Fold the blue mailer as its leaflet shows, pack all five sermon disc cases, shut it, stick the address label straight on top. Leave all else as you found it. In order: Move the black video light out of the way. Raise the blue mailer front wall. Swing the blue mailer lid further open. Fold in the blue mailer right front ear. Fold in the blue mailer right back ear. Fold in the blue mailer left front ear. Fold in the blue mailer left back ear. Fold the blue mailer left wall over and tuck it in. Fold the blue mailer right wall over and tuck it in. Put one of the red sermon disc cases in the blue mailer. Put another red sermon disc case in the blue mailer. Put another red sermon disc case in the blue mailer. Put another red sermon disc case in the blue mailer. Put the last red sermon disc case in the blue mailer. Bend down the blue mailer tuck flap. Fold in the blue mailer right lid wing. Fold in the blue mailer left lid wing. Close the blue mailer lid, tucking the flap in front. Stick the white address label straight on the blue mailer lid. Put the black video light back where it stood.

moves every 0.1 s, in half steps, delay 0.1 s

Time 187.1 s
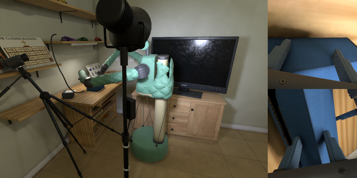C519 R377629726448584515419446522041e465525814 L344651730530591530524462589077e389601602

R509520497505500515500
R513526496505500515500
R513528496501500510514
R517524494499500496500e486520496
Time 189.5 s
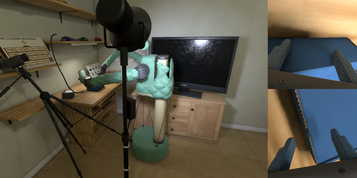C519 R385636724470595508408469525066e465528815 L344651730530591530524462589078e389601602

R478494560468496487503 L475428458499502503494e494462489
R474492580460494486500 L478420440496508512500
R472492581460494486504 L491436429494518525491
R471492577460494486500 L505456414490530539500
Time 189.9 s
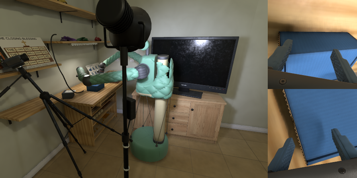C519 R381635736479597486405483527070e474537827 L340639721525593527530466589063e388594596

R471494571460494488500 L516468402485540551491
R476512561457494491500 L521474398485544556500e513456413
R482530546455496498500e527600535 L521472398483544558490e520456407
R492534526471498501500 L520472401483544556500e525464410
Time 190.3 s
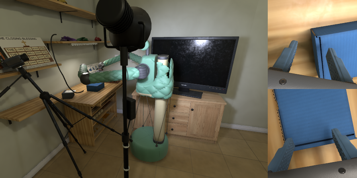C519 R375636750487589457403499526070e485554840 L343633701495599515562491578045e391585577

R498526507490500501500 L515476405482542554494e529470410
R501518496498500501500 L503482402480542555500
R502514493 L493488401473538553500
R499508492 L478492408465532552500
